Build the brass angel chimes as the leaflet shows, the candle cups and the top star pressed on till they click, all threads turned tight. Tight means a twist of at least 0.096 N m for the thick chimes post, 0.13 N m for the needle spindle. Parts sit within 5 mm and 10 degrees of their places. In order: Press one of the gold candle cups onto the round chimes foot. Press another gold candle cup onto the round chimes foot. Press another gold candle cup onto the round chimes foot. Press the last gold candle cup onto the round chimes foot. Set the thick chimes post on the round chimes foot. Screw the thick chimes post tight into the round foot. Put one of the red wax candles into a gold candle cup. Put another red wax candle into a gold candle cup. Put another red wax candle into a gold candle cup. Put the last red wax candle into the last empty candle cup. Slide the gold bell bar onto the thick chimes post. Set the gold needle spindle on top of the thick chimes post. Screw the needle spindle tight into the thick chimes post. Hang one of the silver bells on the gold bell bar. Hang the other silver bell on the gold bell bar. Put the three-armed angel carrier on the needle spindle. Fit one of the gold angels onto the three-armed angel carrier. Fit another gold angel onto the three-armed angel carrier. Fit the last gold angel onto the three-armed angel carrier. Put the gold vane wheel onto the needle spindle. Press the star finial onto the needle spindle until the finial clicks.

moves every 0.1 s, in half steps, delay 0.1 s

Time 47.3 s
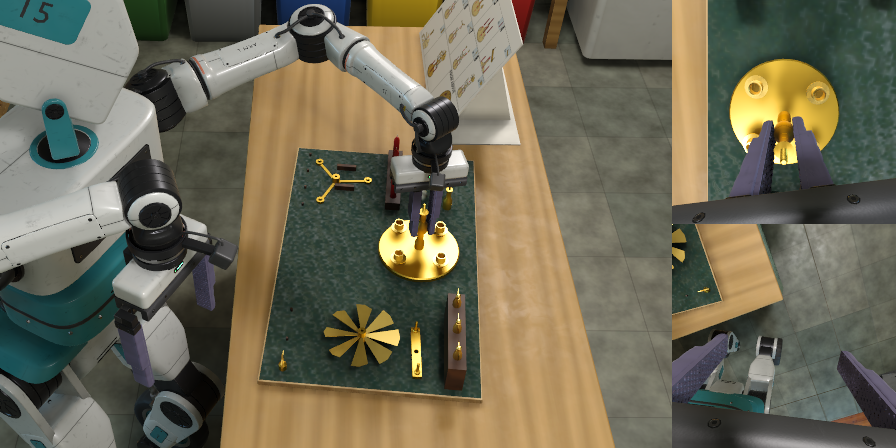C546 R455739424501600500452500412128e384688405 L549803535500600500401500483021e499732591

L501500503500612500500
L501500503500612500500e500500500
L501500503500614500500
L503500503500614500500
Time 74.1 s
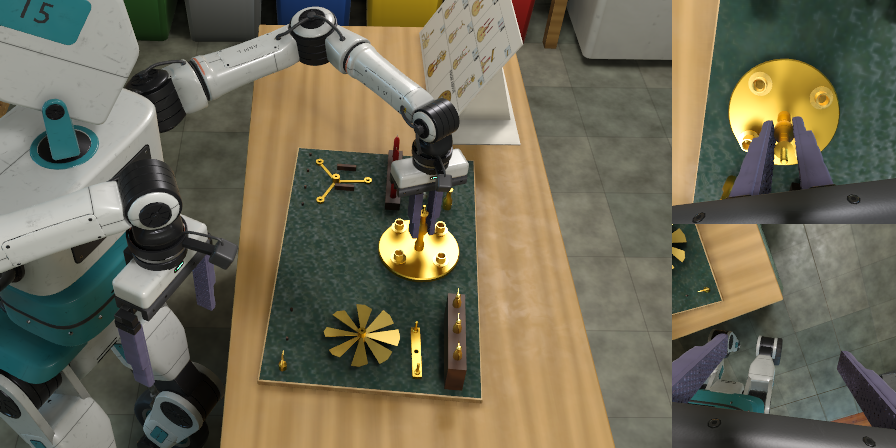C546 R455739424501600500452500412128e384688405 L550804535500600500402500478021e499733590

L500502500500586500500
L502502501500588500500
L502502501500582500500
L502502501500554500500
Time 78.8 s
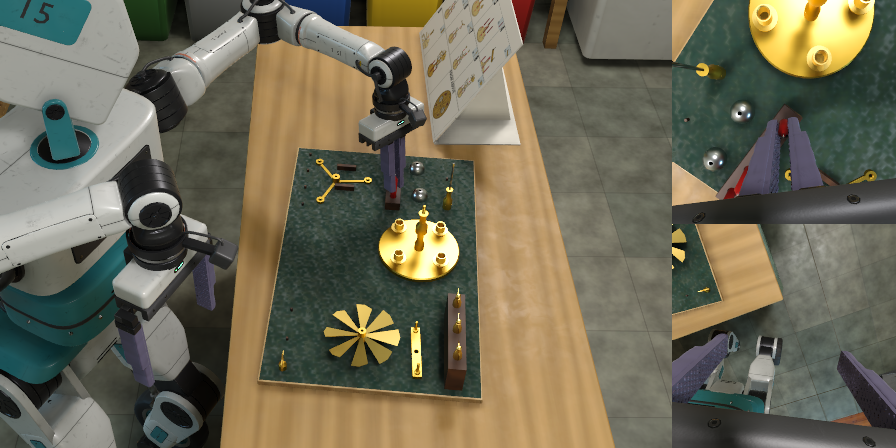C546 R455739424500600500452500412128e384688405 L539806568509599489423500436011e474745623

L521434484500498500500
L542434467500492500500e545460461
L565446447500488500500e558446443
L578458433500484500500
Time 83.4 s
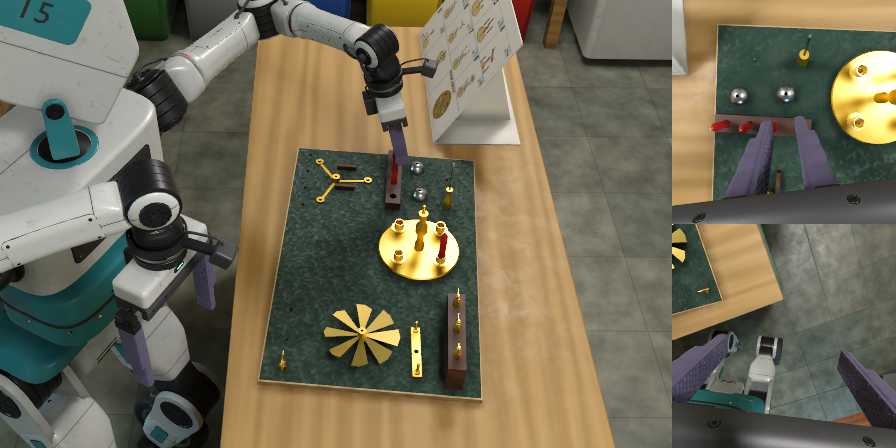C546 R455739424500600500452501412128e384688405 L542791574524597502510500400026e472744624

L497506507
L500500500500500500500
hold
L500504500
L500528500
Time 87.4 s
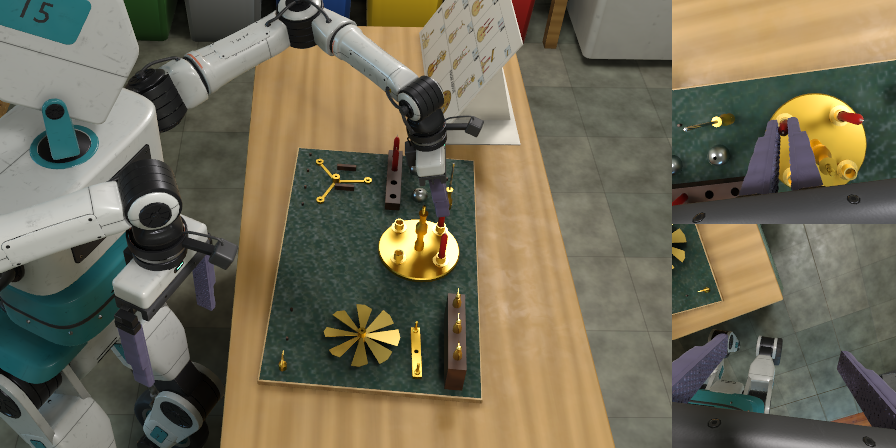C546 R455739424501600500452500412128e384688405 L560799544524597498492500400011e493731601

L500506500
hold
hold
L500502500500500500500
L500500500500500500512
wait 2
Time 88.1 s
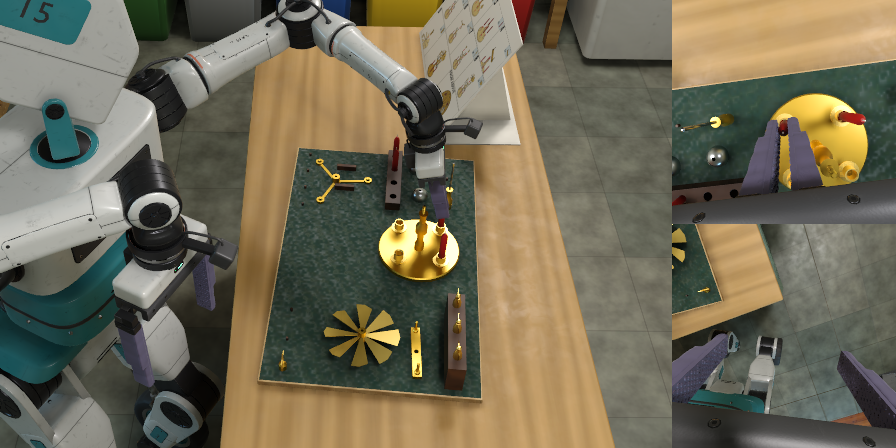C546 R455739424500600500452500412128e384688405 L560800544525597498492500400011e493732601

hold
hold
hold
L500496500
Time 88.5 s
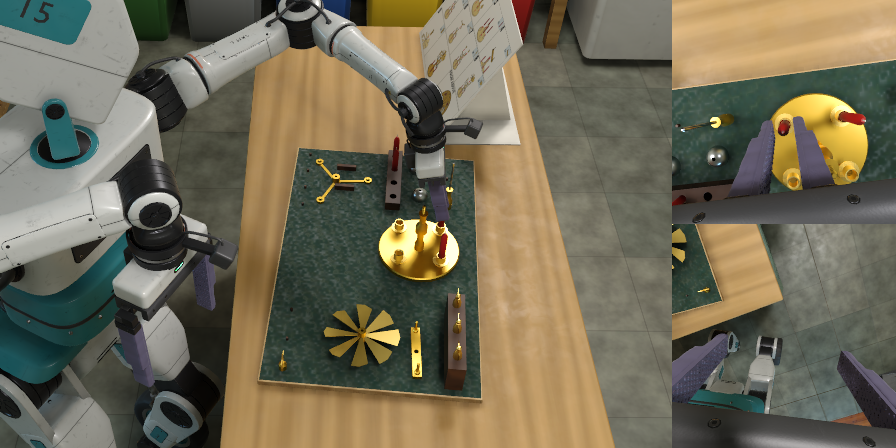C546 R455739424500600500452500412128e384688405 L560800544525597498492500400023e493732601

L500476500
L499454504
L489442524500496500503
L479448550500492500500
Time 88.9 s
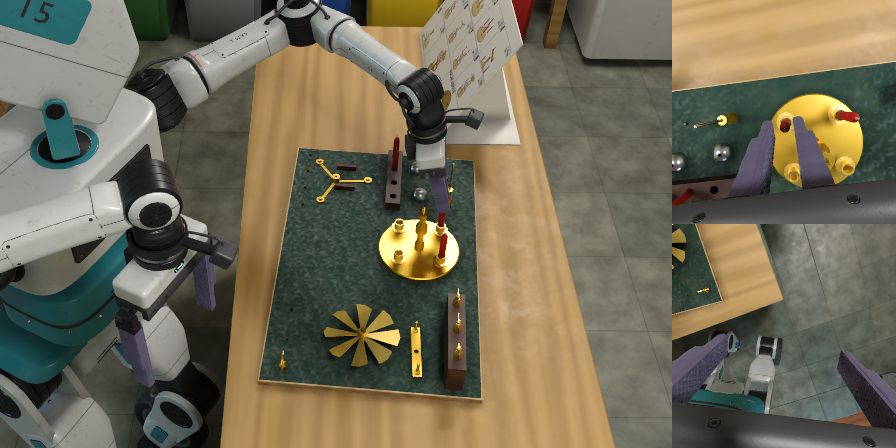C546 R455739424500600500452500412128e384688405 L560793545525597498492500400023e493731601

L467476577500488500500
L458504595500484500500
L453518602499484502500
L455520603501484503500
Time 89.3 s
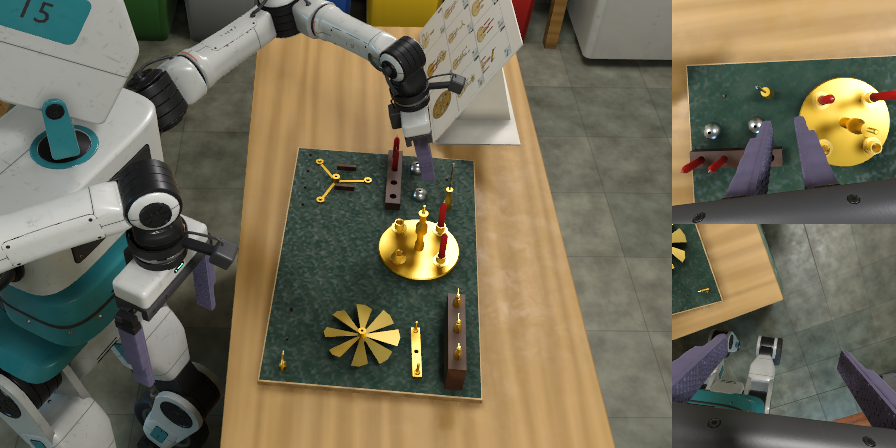C546 R455739424500600500452500412128e384688405 L552789562525597500502499400026e484734613

L456518601502484501500
L458516593502484501500
L466514575502488501500
L477510551502492501500
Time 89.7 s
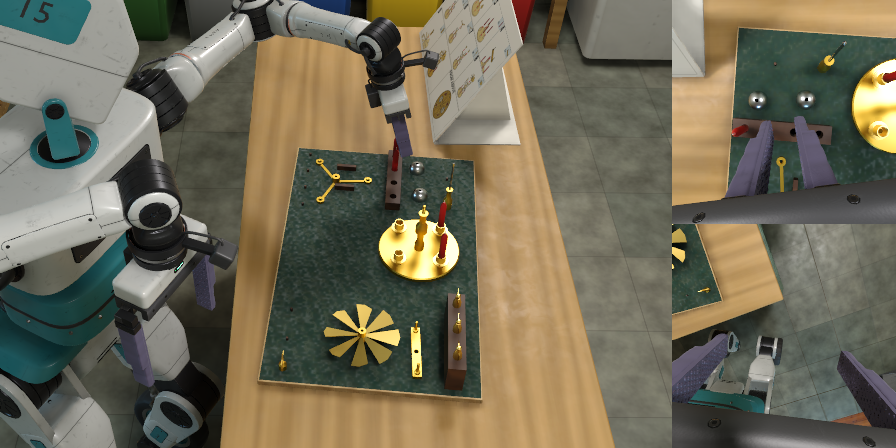C546 R455739424500600500452500412128e384688405 L543793584525597503514500401026e470746625

L488506526
hold
hold
hold
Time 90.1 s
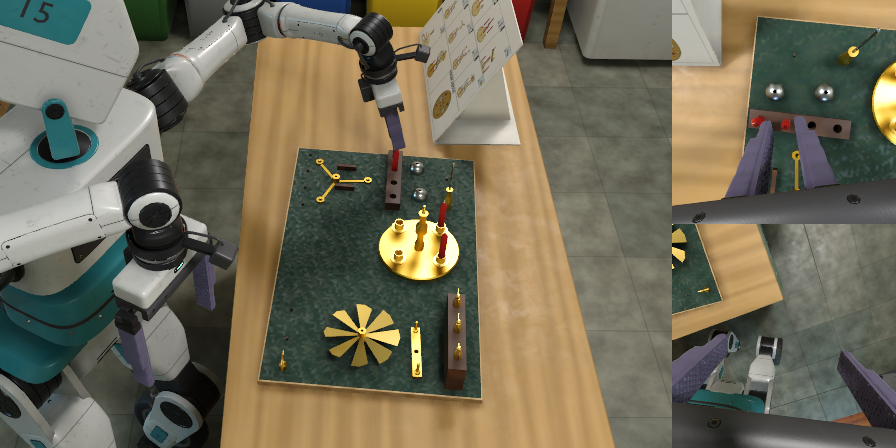C546 R455739424500600500452500412128e384688405 L541794588525597504516500401026e466749628

L500528500500498500500
L499554497
L498558499e491514501
L500544500e495512502
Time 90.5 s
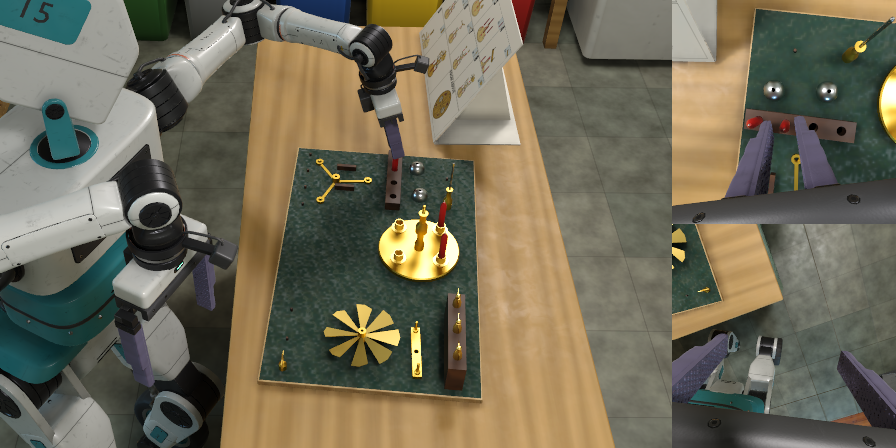C546 R455739424500600500452500412128e384688405 L541801588524597505517501401026e465750628

L501524498e498506499
hold
L500500500
L499500502499500502482
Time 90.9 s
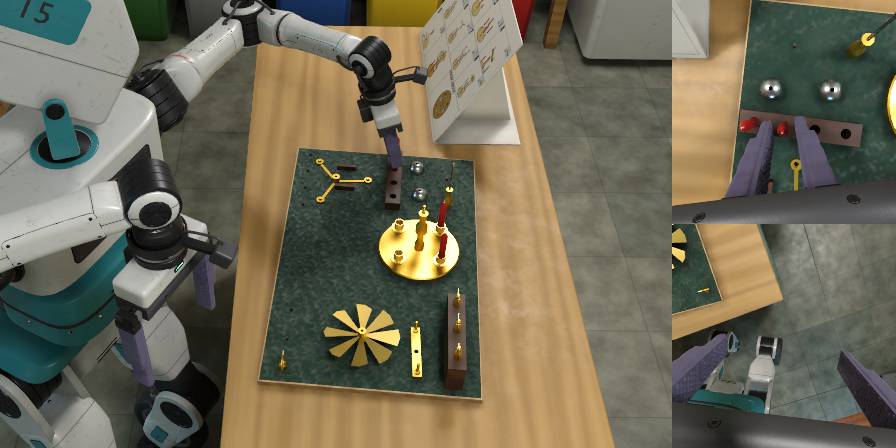C546 R455739424501600500452500412128e384688405 L541806588525597505517500401026e464751629

L500500500
L501500498500500500500
L500500500
hold
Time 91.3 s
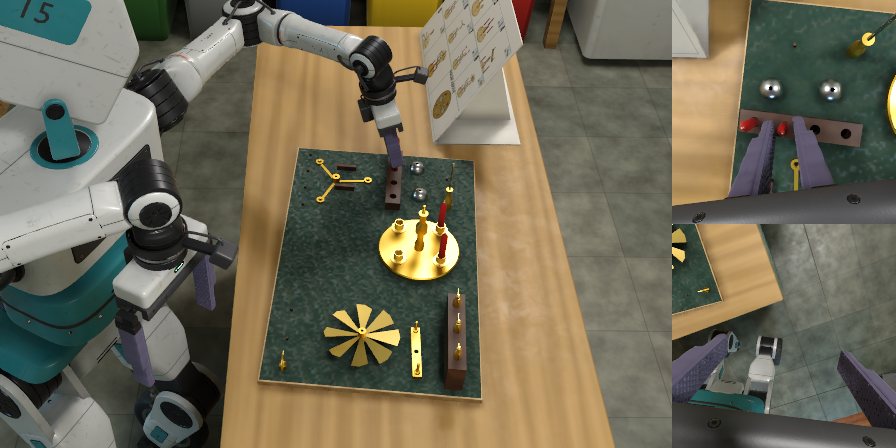C546 R455739424500600500452500412128e384688405 L541806588524597504517500401012e464751629

hold
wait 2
L500472500500500500505
L500446494
L501442464500506500500
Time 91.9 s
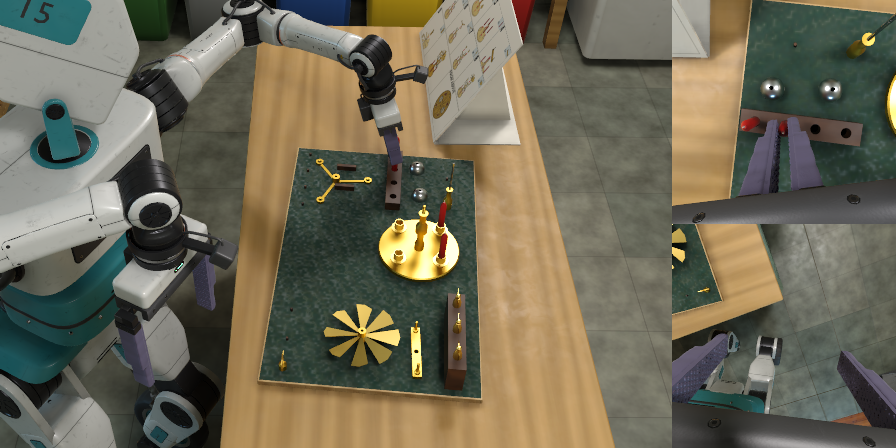C546 R455739424500600500452500412128e384688405 L541804588524597504517500401011e464751629

L501454430500512500500
L501472400502516501500
L500490380500520500500
L500498376499520502500
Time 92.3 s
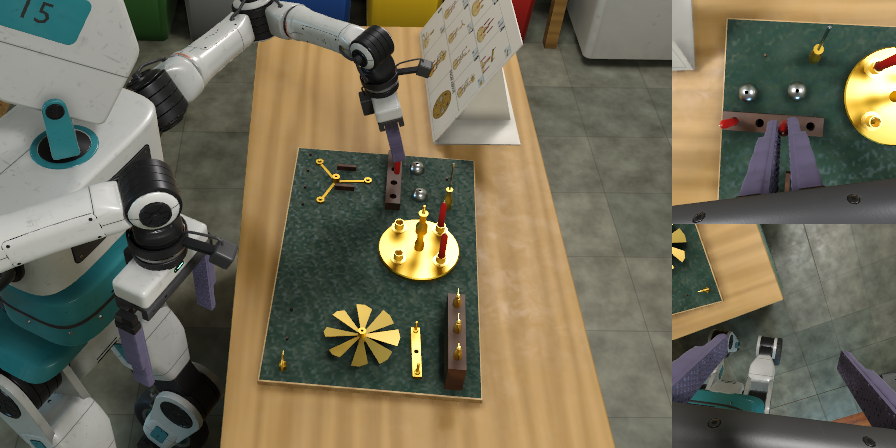C546 R455739424500600500452500412128e384688405 L541794575525597503509501400011e472744624

L499500382497520501500e553452449
L502500404498516499500e540458457
L501498434498510499500
L500500466498506499500
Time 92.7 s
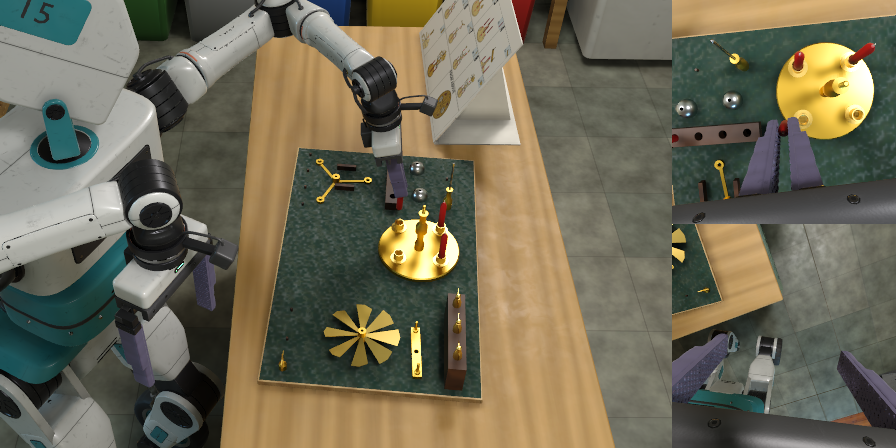C546 R455739424500600500452500412128e384688405 L541794550524597500495501400011e484734613

hold
L500500500
hold
L500500500
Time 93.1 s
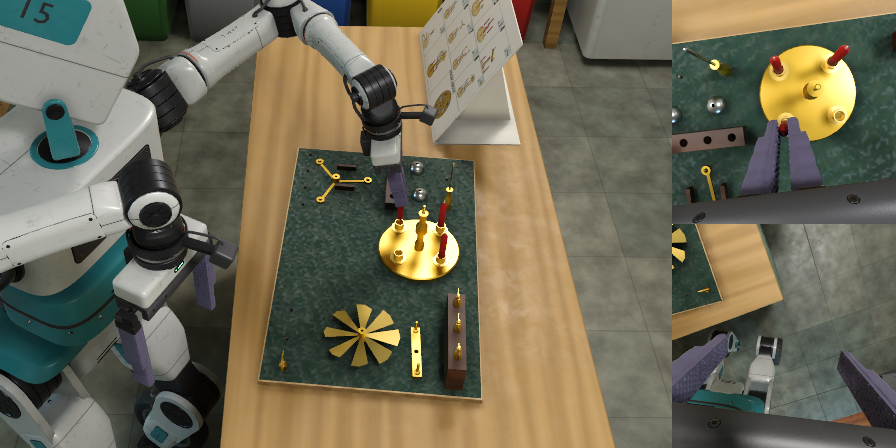C546 R455739424500600500452500412128e384688405 L540794546525597499493500400011e485733611

L500508500
L500518500
L500520500
L499518502
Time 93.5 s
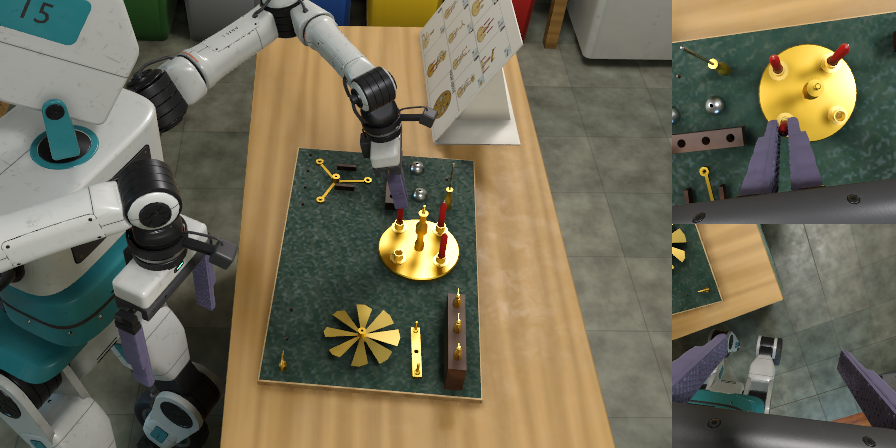C546 R455739424501600500452500412128e384688405 L540795545525597499493500400011e486733611

L499520502
L500522500
L500514500
hold
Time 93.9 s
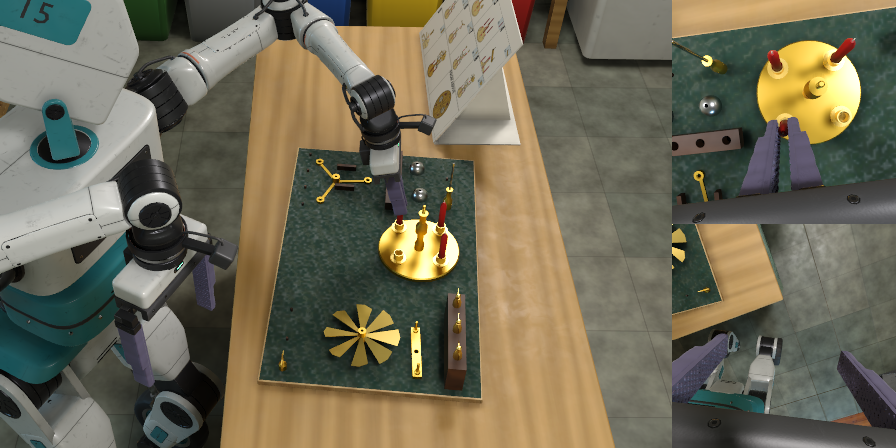C546 R455739424501600500452500412128e384688405 L540800546525597498493500400011e486735611

hold
L500502500
L500500500500500500512
hold
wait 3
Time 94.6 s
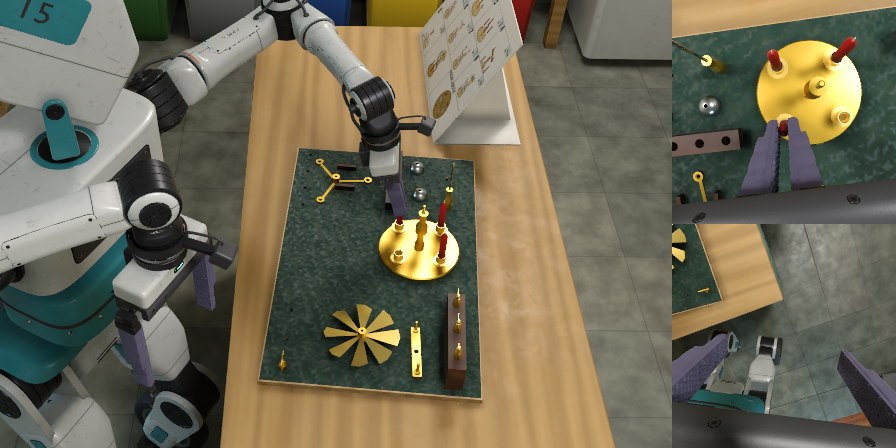C546 R455739424500600500452500412128e384688405 L540800546525597499493500400014e486735611

hold
L500494500
L500472500
L500450504
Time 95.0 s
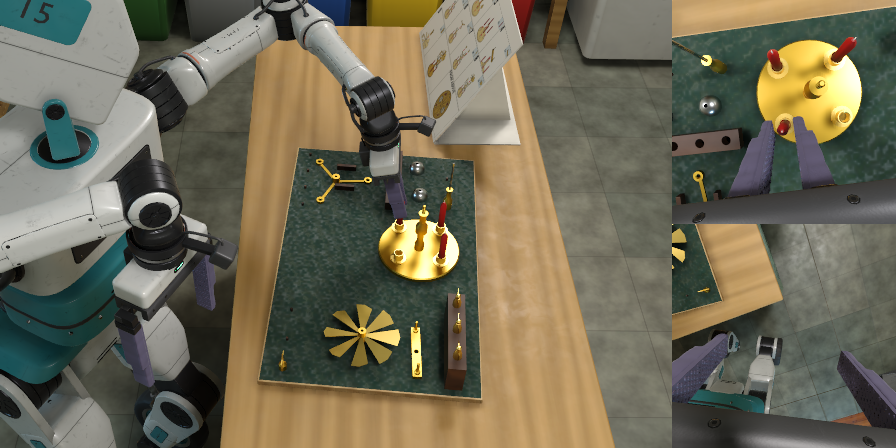C546 R455739424500600500452500412128e384688405 L540799546525597499493500400023e486734611

L501444532499500502503
L501452565500500504500
L503480595500500506500
L503506612500502506500
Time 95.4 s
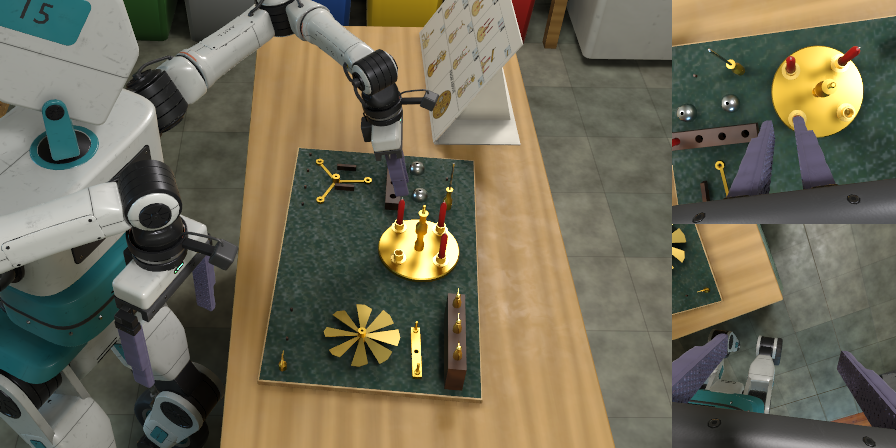C546 R455739424500600500452500412128e384688405 L541789553524597498493500400026e482735615

L502518620502502507500
L502518620502502507500
L501520618502500507500
L502518610502500505500
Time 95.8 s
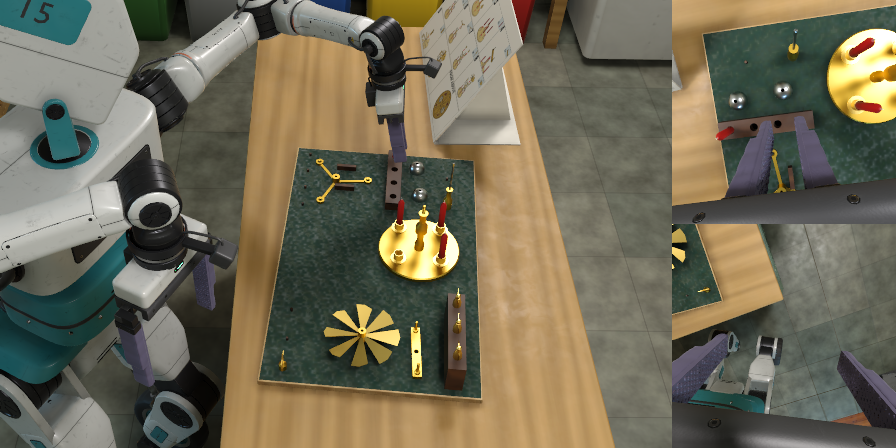C546 R455739424501600500452500412128e384688405 L541791578519598498491499400026e472744624

L501514588502502505500
L501508560
L501504532
hold
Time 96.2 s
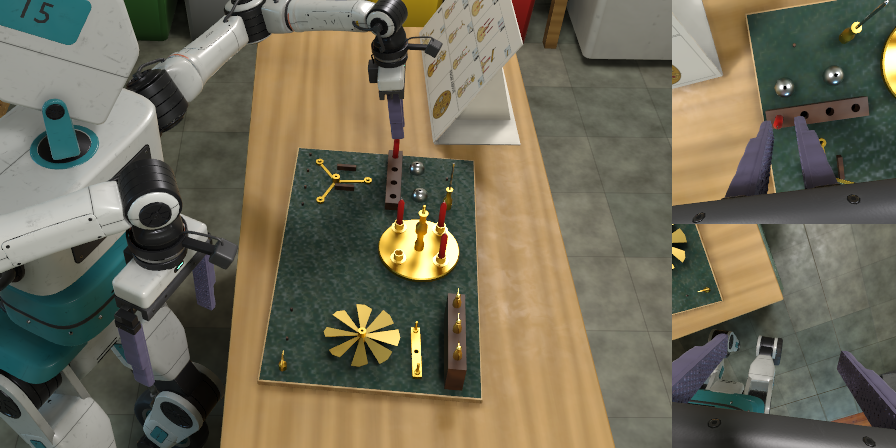C546 R455739424501600500452500412128e384688405 L542794597515599498490499400026e466749628

hold
hold
hold
L501528498502500501500
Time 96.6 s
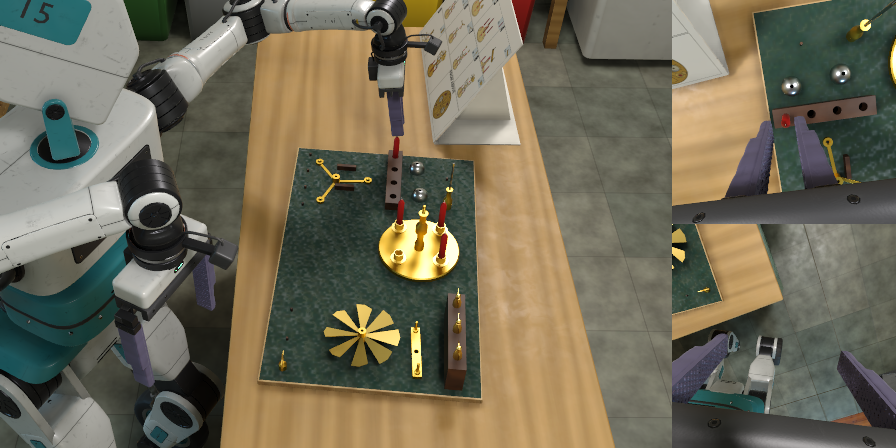C546 R455739424500600500452500412128e384688405 L542794598515599498490500400026e466749628

L501554496
L501558498e493514502
L501546498
L501524498
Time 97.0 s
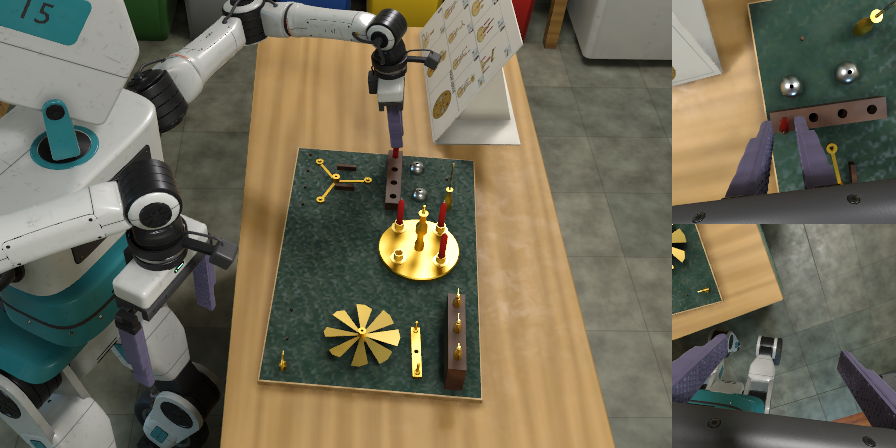C546 R455739424500600500452500412128e384688405 L542803598514599499490501400026e465751628

L500508500
hold
L500500500500500500482
hold
